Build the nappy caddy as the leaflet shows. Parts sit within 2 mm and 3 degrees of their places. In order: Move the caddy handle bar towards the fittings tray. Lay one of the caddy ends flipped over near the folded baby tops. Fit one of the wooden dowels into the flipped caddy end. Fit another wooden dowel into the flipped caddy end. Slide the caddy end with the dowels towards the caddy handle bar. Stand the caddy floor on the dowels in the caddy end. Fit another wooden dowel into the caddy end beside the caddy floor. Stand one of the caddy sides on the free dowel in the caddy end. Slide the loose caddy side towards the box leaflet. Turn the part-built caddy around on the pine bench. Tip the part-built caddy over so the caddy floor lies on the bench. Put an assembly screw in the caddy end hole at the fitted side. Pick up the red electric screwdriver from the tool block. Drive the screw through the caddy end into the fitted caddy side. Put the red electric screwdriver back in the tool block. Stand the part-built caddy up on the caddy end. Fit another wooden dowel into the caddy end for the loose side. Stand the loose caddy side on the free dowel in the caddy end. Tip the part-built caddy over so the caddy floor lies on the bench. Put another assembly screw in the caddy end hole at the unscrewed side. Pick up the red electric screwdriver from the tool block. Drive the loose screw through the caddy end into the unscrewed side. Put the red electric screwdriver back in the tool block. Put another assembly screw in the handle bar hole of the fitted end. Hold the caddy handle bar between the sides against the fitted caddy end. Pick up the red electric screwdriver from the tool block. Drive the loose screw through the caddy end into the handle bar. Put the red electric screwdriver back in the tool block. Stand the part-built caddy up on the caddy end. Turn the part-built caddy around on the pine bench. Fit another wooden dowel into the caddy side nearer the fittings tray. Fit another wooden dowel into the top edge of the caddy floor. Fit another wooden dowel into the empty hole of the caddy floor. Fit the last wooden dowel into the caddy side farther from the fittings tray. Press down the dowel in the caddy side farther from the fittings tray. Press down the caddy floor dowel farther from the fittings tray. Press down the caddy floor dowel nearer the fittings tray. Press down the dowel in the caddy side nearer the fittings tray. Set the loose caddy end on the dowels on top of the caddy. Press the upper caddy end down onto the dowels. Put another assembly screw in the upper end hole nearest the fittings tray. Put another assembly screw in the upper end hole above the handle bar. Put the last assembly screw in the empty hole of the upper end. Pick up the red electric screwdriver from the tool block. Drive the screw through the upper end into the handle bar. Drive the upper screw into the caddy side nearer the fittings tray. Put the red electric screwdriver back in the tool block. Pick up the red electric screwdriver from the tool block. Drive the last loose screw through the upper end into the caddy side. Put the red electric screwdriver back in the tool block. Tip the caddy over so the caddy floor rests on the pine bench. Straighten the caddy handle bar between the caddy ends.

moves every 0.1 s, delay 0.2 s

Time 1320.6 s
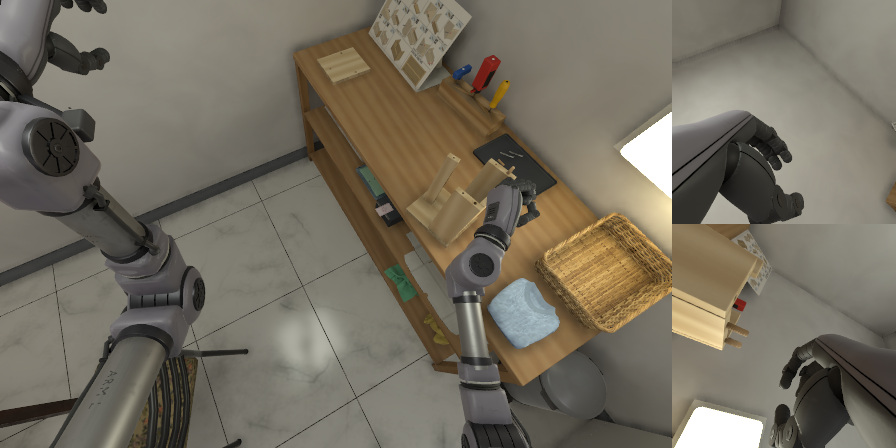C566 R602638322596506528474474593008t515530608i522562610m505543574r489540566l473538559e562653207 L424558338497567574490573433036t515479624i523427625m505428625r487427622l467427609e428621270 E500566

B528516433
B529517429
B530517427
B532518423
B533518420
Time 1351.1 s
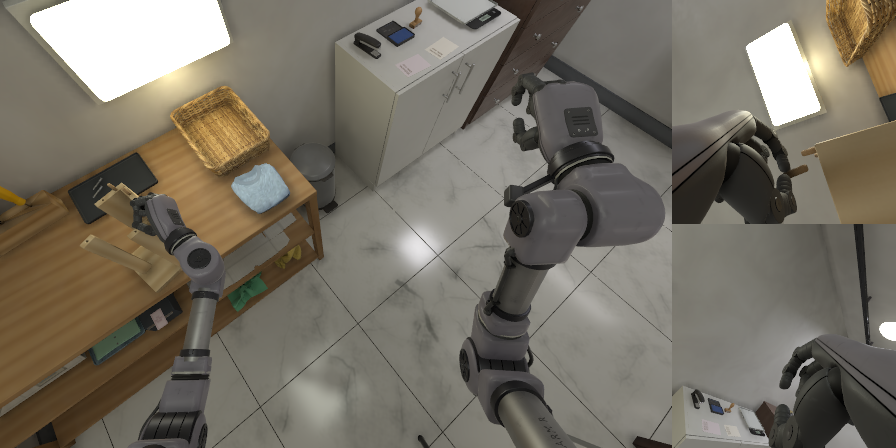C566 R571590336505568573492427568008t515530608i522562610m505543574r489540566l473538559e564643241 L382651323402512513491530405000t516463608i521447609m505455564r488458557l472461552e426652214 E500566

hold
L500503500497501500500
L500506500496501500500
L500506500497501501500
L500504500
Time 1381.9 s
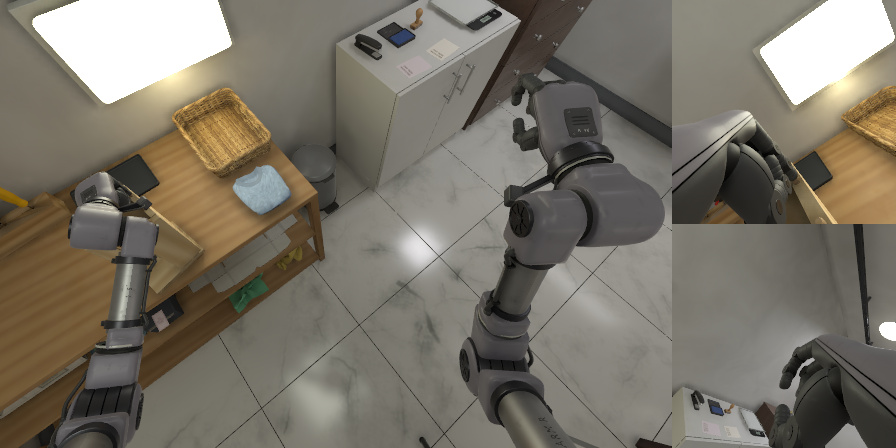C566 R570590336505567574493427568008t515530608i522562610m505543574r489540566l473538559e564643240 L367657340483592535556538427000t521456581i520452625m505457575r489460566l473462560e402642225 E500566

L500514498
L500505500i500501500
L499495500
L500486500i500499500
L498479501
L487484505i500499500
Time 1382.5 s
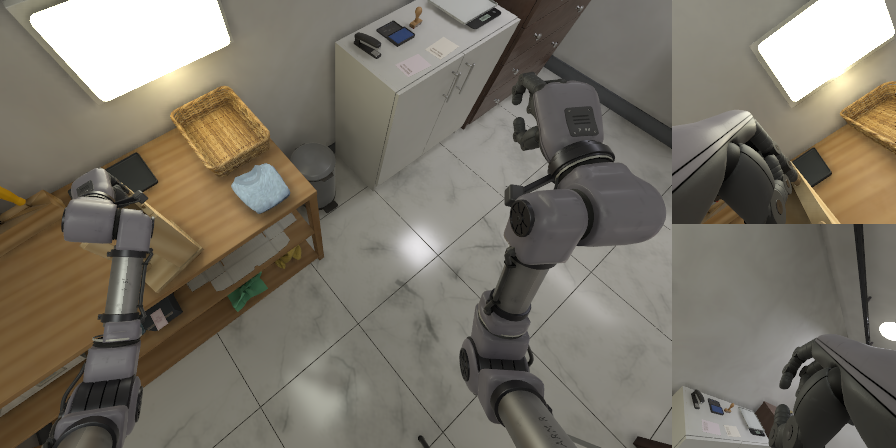C566 R571590336505568574492427568008t515530608i522562610m505543574r489540566l473538559e564643241 L367655340484594531558534426000t521456581i520453625m505457575r489460566l473462560e400640229 E500566

L476493508i500501500
L475504507i500503499
L483509505i500502500
L492511501i500499500
L497509499i500499500
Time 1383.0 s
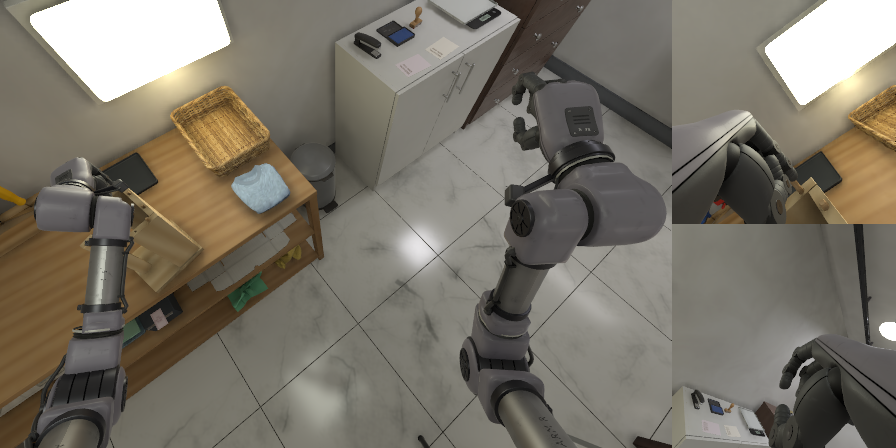C566 R571590336505568574492427568008t515530608i522562610m505543574r489540566l473538559e564643241 L359651343484594531558534426000t521456581i520454624m505457575r489460566l473462560e396636233 E500566

L500511497i500498501
L501513497
L501514496i500497501
L501516495i500497501
L501518495i500497501
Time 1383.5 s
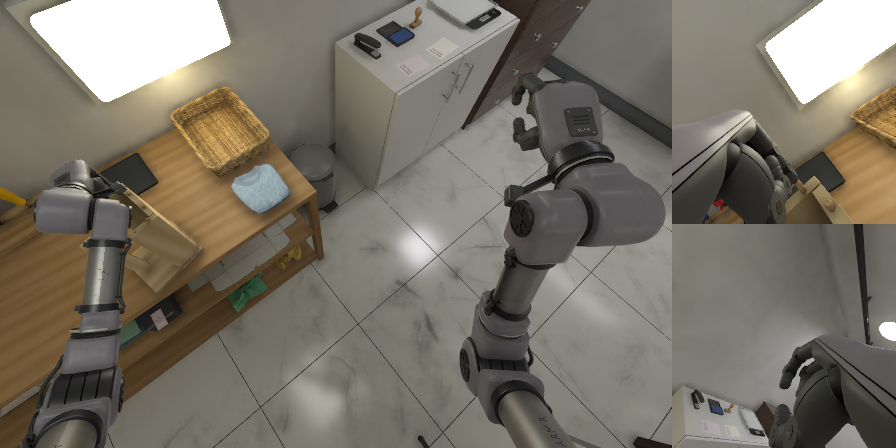C566 R571590336505568574492427568008t515530608i522562610m505543574r489540566l473538559e564643241 L357653343484593532557535426000t521456581i520455624m505457575r489460566l473462560e396637231 E500566

L501519495i500496501
hold
Li500496502
hold
Li500495502
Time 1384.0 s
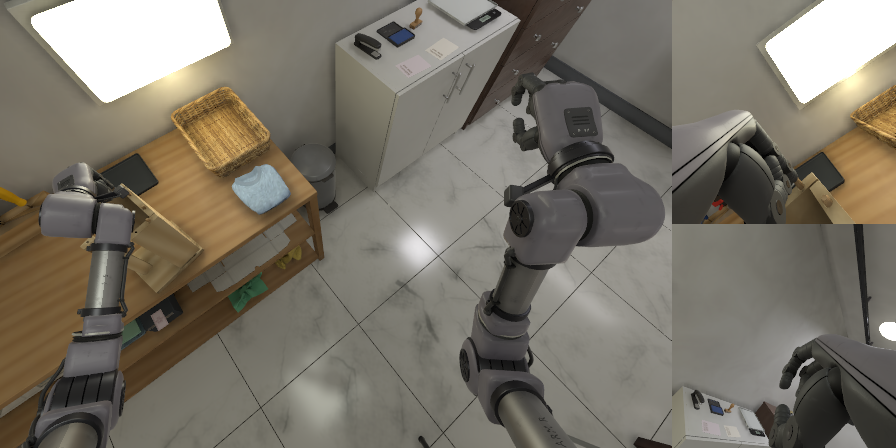C566 R571590336505568574492427568008t515530608i522562610m505543574r489540566l473538559e564643241 L358654343484593533557536426000t521456581i520454624m505457575r489460566l473462560e396637230 E500566

Li500498501
hold
hold
L502517496
L502519496i500501500
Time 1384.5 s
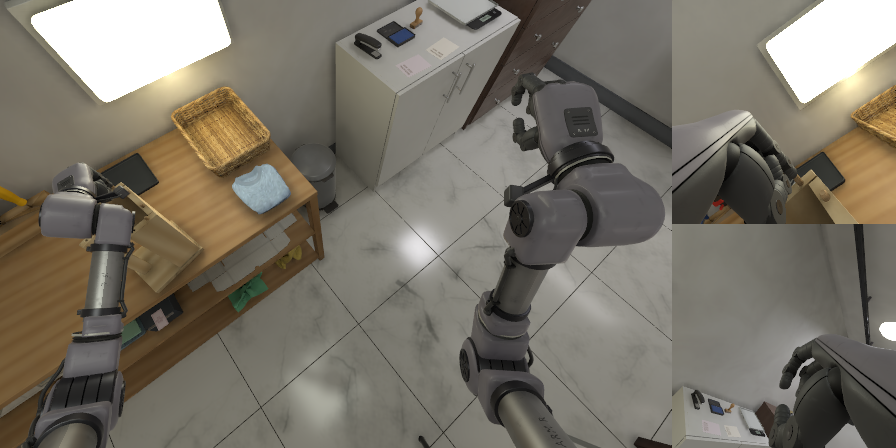C566 R570590336505568574493427568008t515530608i522562610m505543574r489540566l473538559e564643241 L357654343483593533557537426000t521456581i521449626m505457575r489460566l473462560e396637230 E500566

L502522496i500502499
L502524496i500503499
L502525496
L502526495i500501500
L502527494
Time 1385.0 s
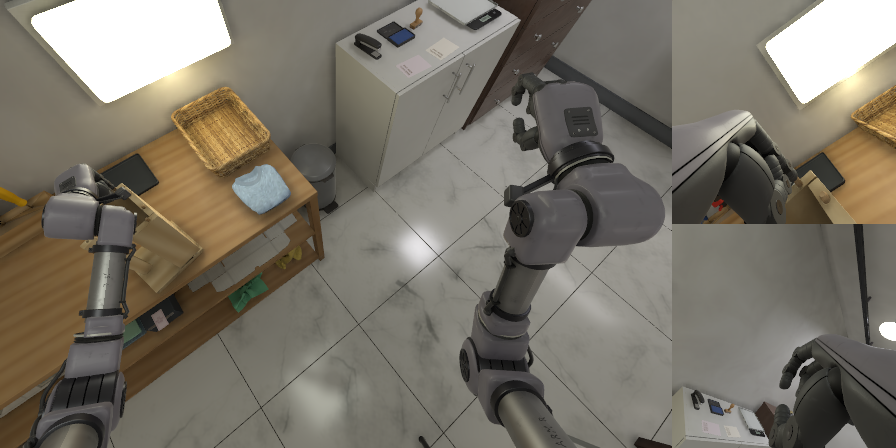C566 R570590336505567574493427568008t515530608i522562610m505543574r489540566l473538559e564643240 L357655343483593534557537427000t521456581i520453624m505457575r489460566l473462560e396638230 E500566

L502527494i500499500
L502528494i500501500
L503528494
L504529494i500505498
L504529494i500505498
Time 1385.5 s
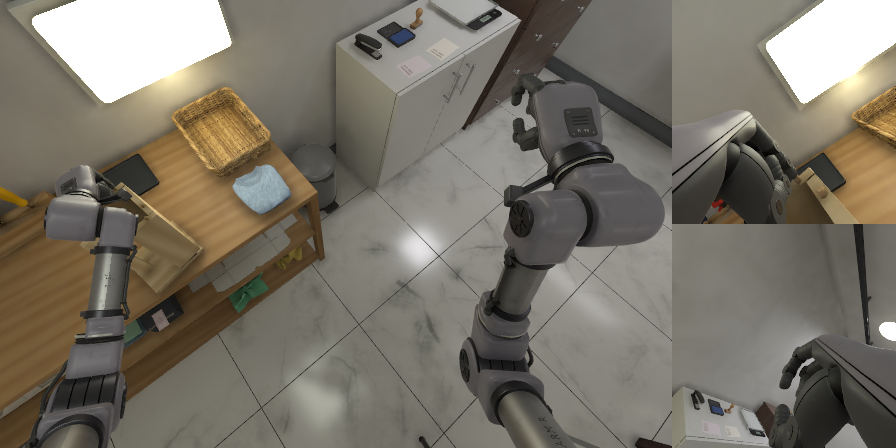C566 R570591336505567574493427568008t515530608i522562610m505543574r489540566l473538559e564643240 L357656343482592534557538427000t521456581i521447626m505457575r489460566l473462560e396638229 E500566

L504529495i499509497
Li499510496
Li499512496
hold
Li499511496
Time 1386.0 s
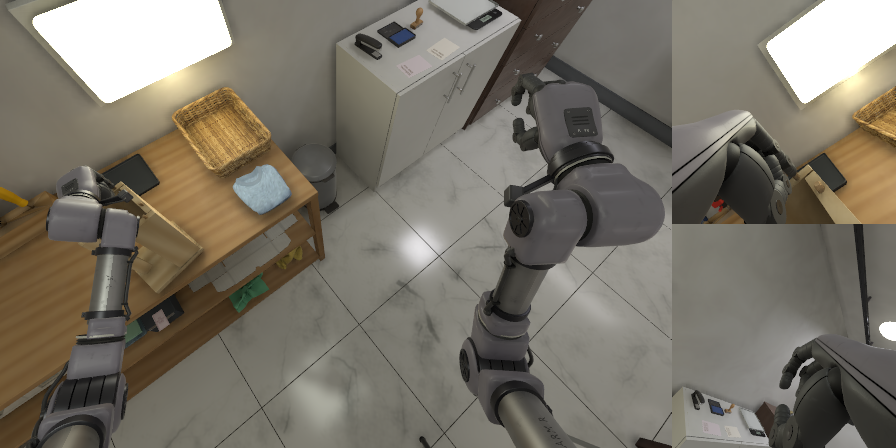C566 R570591336505567574493427568008t515530608i522562610m505543574r489540566l473538559e564643240 L357656343482592535556539427000t521456581i521448626m505457575r489460566l473462560e397638229 E500566

Li499508497
hold
Li500504498
hold
hold
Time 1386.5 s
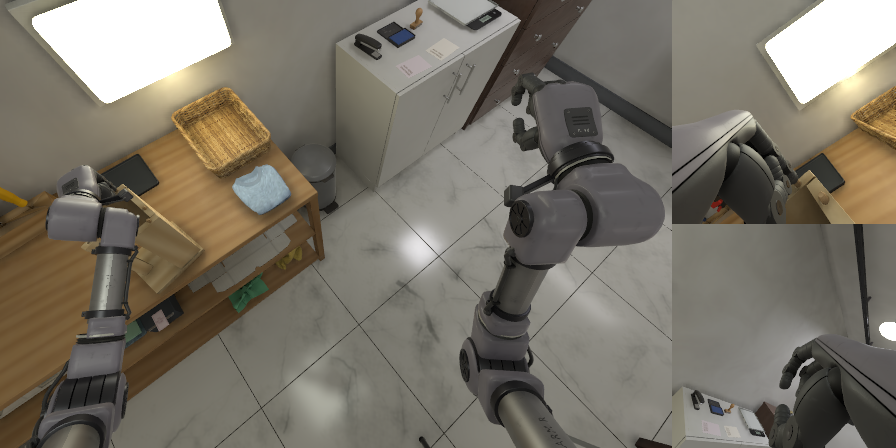C566 R570590336505567574493427568008t515530608i522562610m505543574r489540566l473538559e564643240 L357656343483592535557538427000t521456581i520456623m505457575r489460566l473462560e397638230 E500566

Li500501500
L503530491
L504530490i500499500
L504530490
L504531490i500500499
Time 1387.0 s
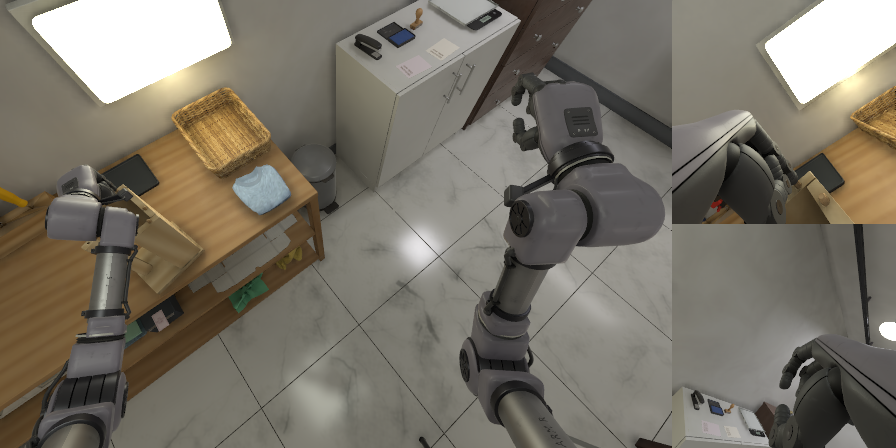C566 R570590336505567574493427568008t515530608i522562610m505543574r489540566l473538559e564643240 L358656343483592535557538427000t521456581i520456624m505457575r489460566l473462560e397638229 E500566

L504531490i500503499
L505530490i500502500
L504530491i500502500
Li500504498
L503530493i500504499
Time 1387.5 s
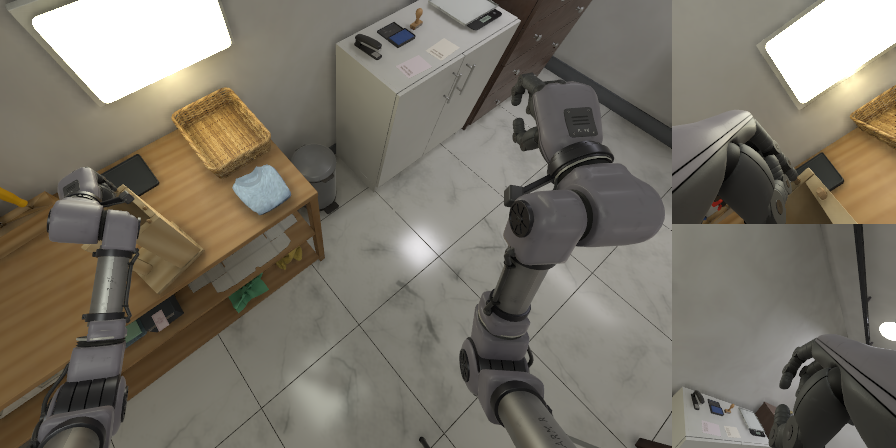C566 R570590336505567574493427568008t515530608i522562610m505543574r489540566l473538559e564643240 L358656342483592535556538427000t521456581i521451625m505457575r489460566l473462560e397638228 E500566

Li500505498
L503531493
hold
hold
Li499506498
Li500505498
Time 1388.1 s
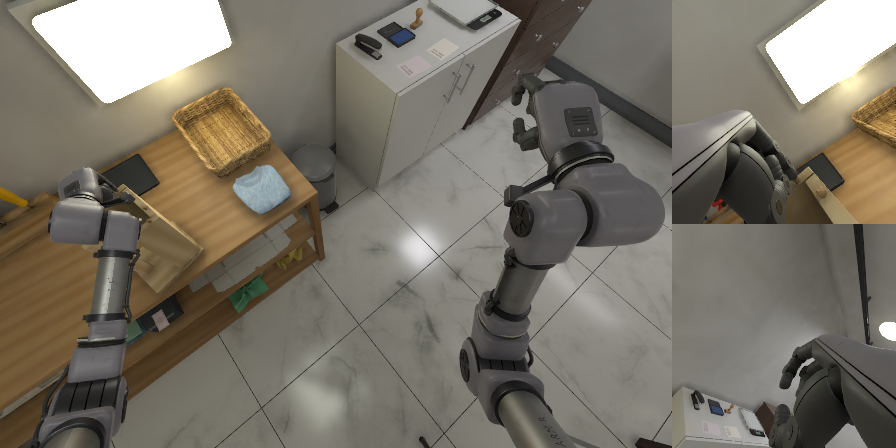C566 R570590336505567574493427568008t515530608i522562610m505543574r489540566l473538559e564643240 L358656342482592535556539427000t521456581i521451625m505457575r489460566l473462560e397639228 E500566

L503532493i499506498
L503532493
L503534492
L503535491
hold
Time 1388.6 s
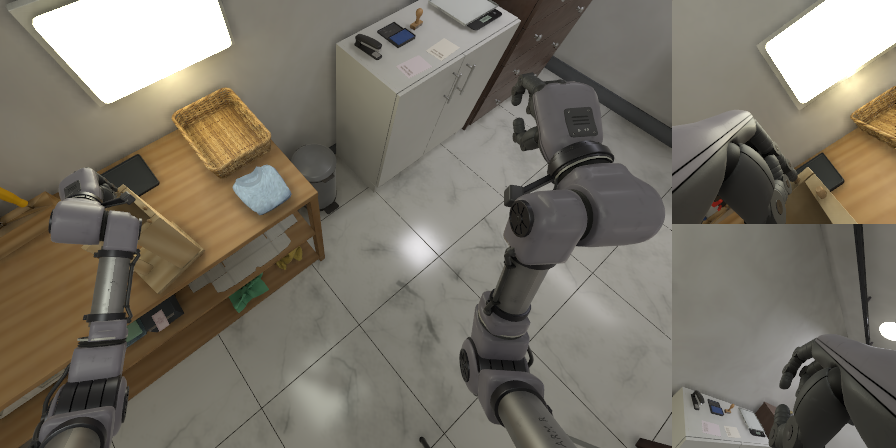C566 R570590336505567574493427568008t515530608i522562610m505543574r489540566l473538559e564643240 L358657342482592535556539427000t521456581i520452625m505457575r489460566l473462560e397639228 E500566

hold
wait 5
L500524497
L498515501
L498505502i500506498
L499496501i500505498
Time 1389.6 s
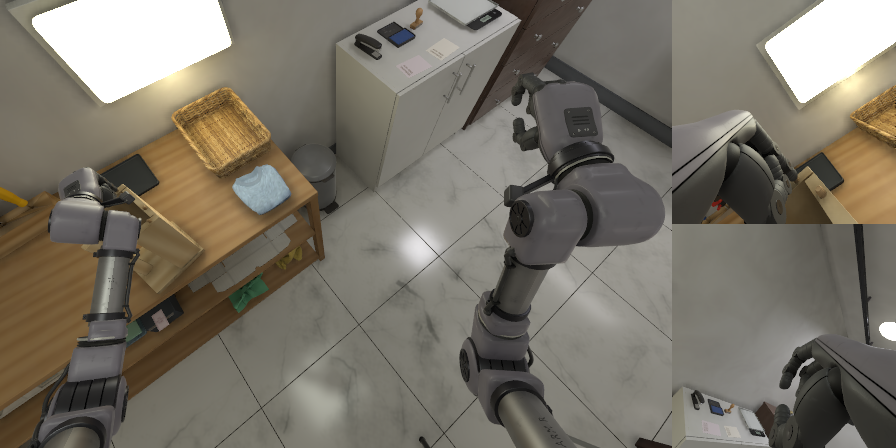C566 R570590336505568574493427568008t515530608i522562610m505543574r489540566l473538559e564643241 L358656343483593534557537427000t521456581i520455624m505457575r489460566l473462560e397638230 E500566

L499487500
L499478500i500502499
L500473500i500499500
L501474500i500498501
L501482500i500496502
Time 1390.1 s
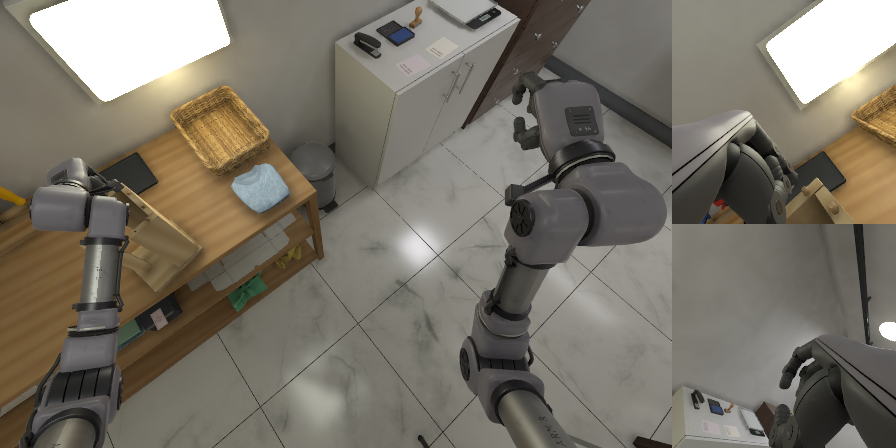C566 R571590336505568574492427568008t515530608i522562610m505543574r489540566l473538559e564643241 L357649343484594531558534426000t521457580i520457623m505457575r489460566l473462560e394635233 E500566

L500494500
Li500498501
L500501500
hold
hold
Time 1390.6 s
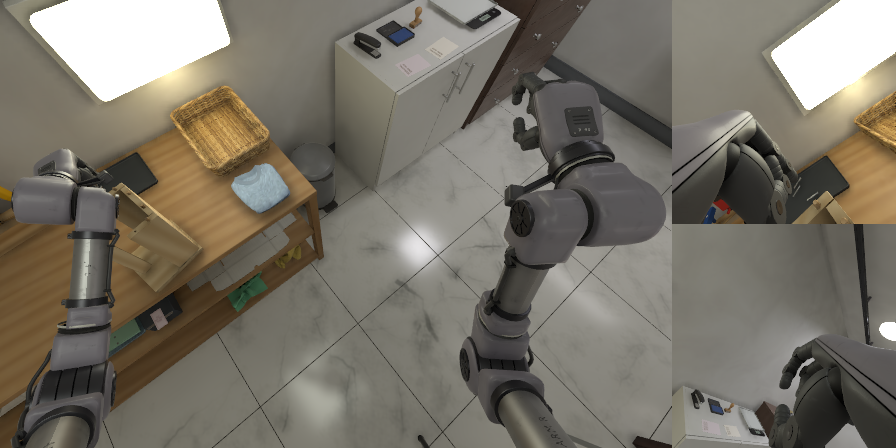C566 R571590336505568573492427568008t515530608i522562610m505543574r489540566l473538559e564643241 L357644343484594531558534426000t521456581i520454624m505457575r489460566l473462560e393634234 E500566

hold
L500502500
hold
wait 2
L495500488
L490499474
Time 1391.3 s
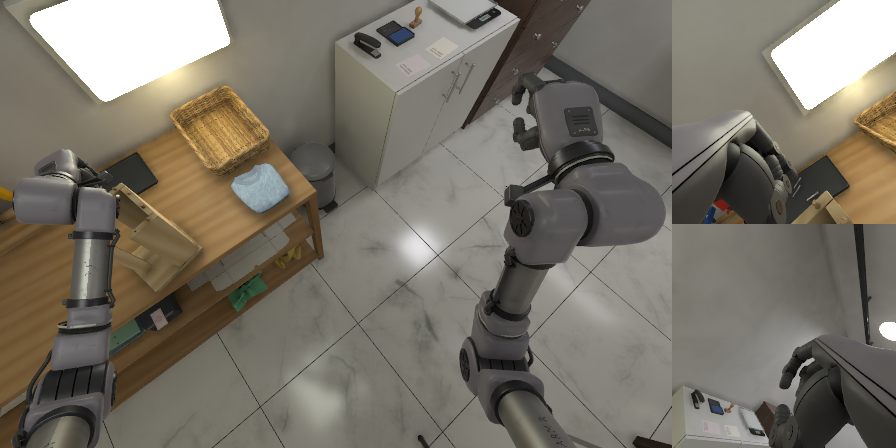C566 R571590336505568573492427568008t515530608i522562610m505543574r489540566l473538559e564643241 L357644343484594531558534426000t521456581i520453624m505457575r489460566l473462560e393634234 E500566

L484499460
L482498455
L482498457
L484498462
L485498467500499500500
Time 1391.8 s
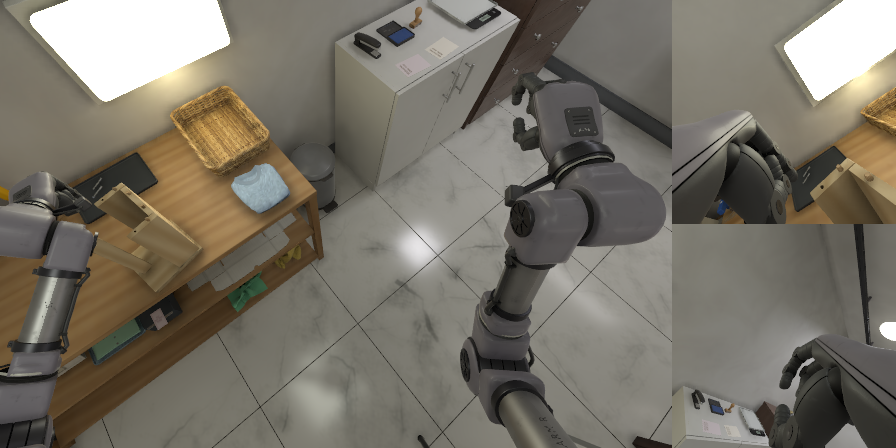C566 R571590336505568573492427568008t515530608i522562610m505543574r489540566l473538559e564643241 L349644325483594531558535426000t521456581i520453624m505457575r489460566l473462560e373622211 E500566

L490498476500500500500
L497500490499501499500
L502501499
hold
hold
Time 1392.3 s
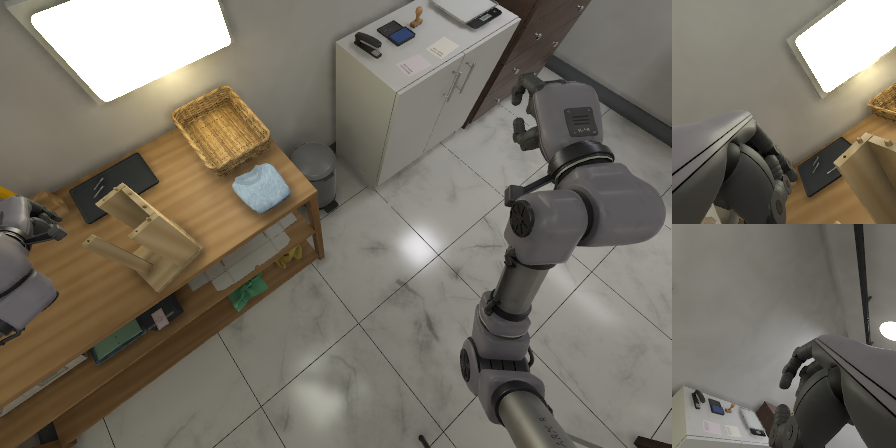C566 R571590336505568574492427568008t515530608i522562610m505543574r489540566l473538559e564643241 L346643316484594531558534426000t521456581i520453624m505457575r489460566l473462560e356592202 E500566

hold
hold
R502484496503501500500 L498498502
R504467491505501499500 L496497503501501501500
R507452487508502498500 L496496505501501502500
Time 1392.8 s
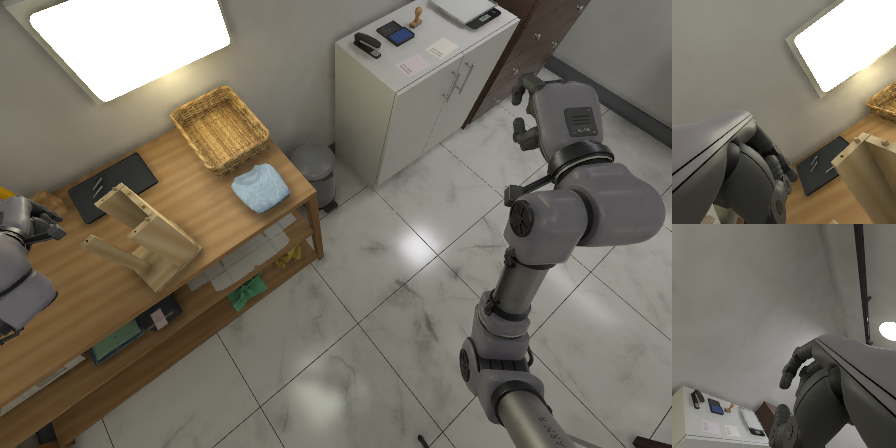C566 R571588335506567574493426567008t515530608i522562610m505543574r489540566l473538559e564643242 L345643316484594530558534426000t521456581i520453624m505457575r489460566l473462560e356592202 E500566

R508446484509502498500 L496496505500501502500
R510441482510503498500 L497496506500501501500
R510439481511503498500 L496496507500501502500
R510440481511503498500 L496496508501501502500
R510442481511503498500 L496495508501502502500
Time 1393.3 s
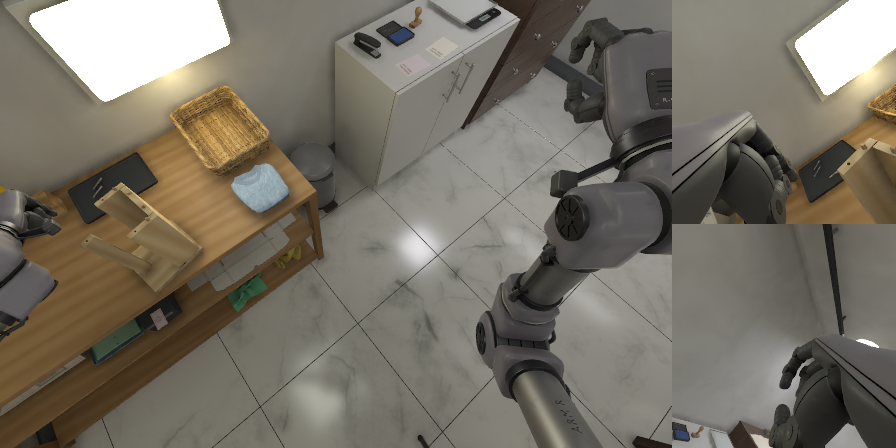C566 R575560327511554584492417555008t515530608i522562610m505543574r489540566l473538559e572633254 L343641319482593531555536425000t521456581i520453624m505457575r489460566l473462560e359600203 E500566

R510443481511503498500 L494493509500502503500
R509441480512503498500 L492492510500503504500
R511442480512503498500 L493492513500503504500
R511442479512503498500 L490489516501503505500
R511444479512503498500 L488486520501504506500
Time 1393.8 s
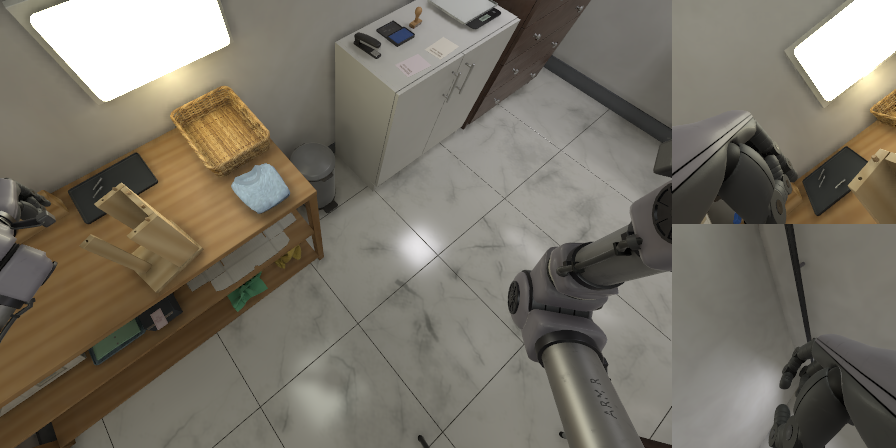C566 R580529317518535592491408537008t515530608i522562610m505543574r489540566l473538559e581615266 L340637324479592533550539423000t521456581i520453624m505457575r489460566l473462560e362608207 E500566

R511443479513503498500 L485484523501505507500
R511443478514504498500 L482480527501506508500
R512445478514504497500 L481478530501507508500
R512444477514504497500 L479477532501507509500
R513444476515504497500 L479477532501507510500
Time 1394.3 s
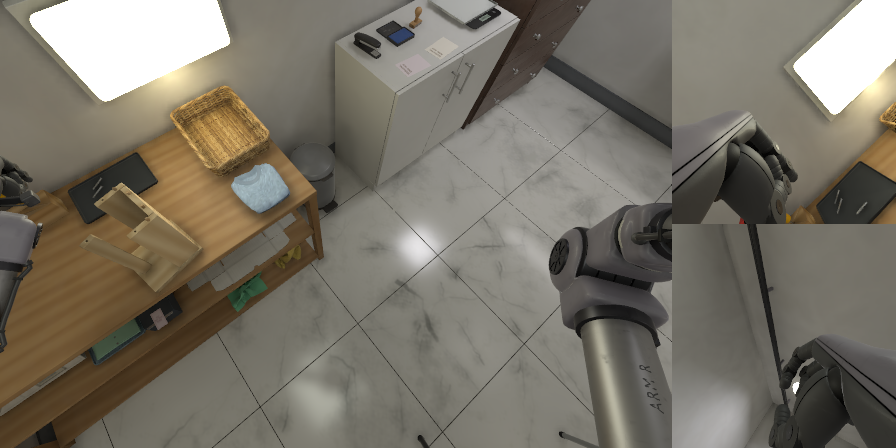C566 R586500306524514596489402517008t515530608i522562610m505543574r489540566l473538559e587595274 L332628336471589536537545419000t521456581i520453624m505457575r489460566l473462560e370616221 E500566

R513445475516504498500 L479478532501507510500
R513447475516504497500 L479478530501507510500
R514448475516504497500 L480479529501506509500
R515448473516504497500 L481479529501506509500
R514453474516504497500 L483481526501506508500
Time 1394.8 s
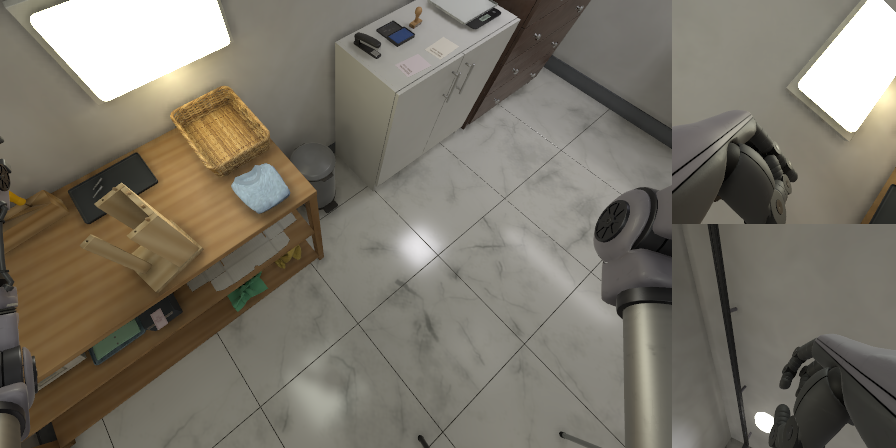C566 R593471294531487594484402492008t515530608i522562610m505543574r489540566l473538559e590576277 L321617353463583542519551416000t521456581i520453624m505457575r489460566l473462560e377613243 E500566

R513458476515504497500 L484484522501505507500
R511470482513504498500 L488489515501503505500
R509478486510503499500 L492492511501502504500
R504489492506501499500 L496496506
R501496497
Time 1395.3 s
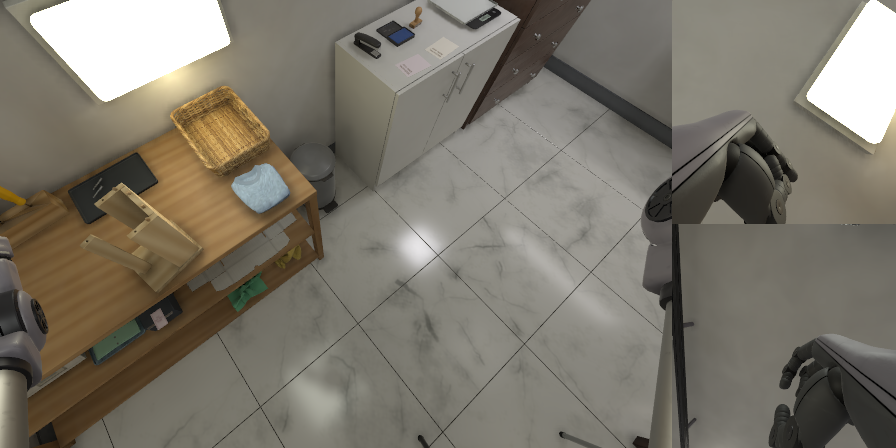C566 R599451282536464586478407471008t515530608i522562610m505543574r489540566l473538559e593566276 L315609364458578547507554416000t521456581i520453624m505457575r489460566l473462560e382603257 E500566

hold
hold
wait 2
L500499499
hold
hold
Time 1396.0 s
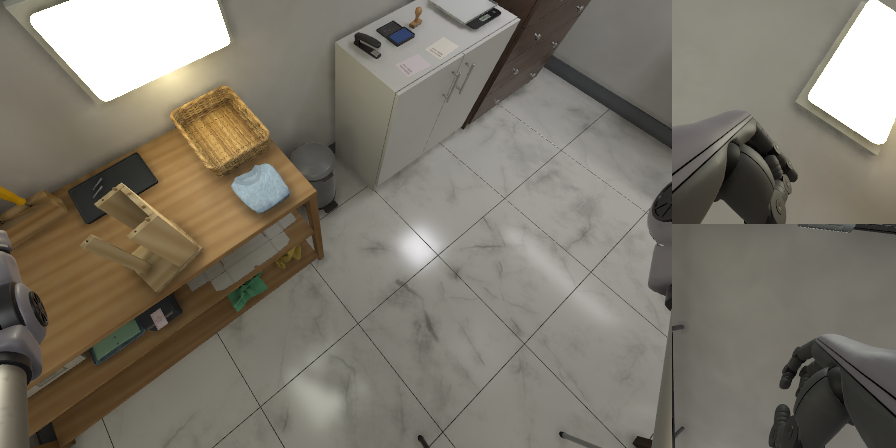C566 R599450281535462586478408469008t515530608i522562610m505543574r489540566l473538559e593565276 L314609364457577547507554416000t521456581i520453624m505457575r489460566l473462560e382603258 E500566

hold
B502500502
B508502509
B516504519
B525506531
B534508541
